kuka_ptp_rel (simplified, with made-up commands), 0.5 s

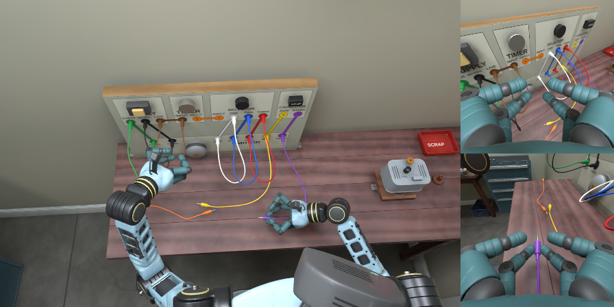R joints -5 16 -20 121 66 -70 35, 364 24 891, 11 90 -43, 99 -12 0, 25, tips 19 -21 109, 19 21 110, -19 12 132, -19 -11 132. L joints 19 25 29 134 64 -98 79, 471 286 1140, 78 -46 -43, -50 -86 0, 25, tips 19 20 109, 19 -21 109, -19 -17 131, -19 17 131. Torso joints 688. Base. Camera 29 167 1996, 46 -3 -89, -6 -100 0

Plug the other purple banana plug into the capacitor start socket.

R: PTP_REL {A1 -1.74, A2 -3.85, A3 9.31, A4 6.80, A5 -17.30, A6 4.13, A7 19.15}
R: GRIP(25.1)
L: PTP_REL {A1 -0.08, A2 -0.04, A3 -0.01, A4 -0.02, A5 -0.05, A6 0.06, A7 -0.08}
L: GRIP(25.2)
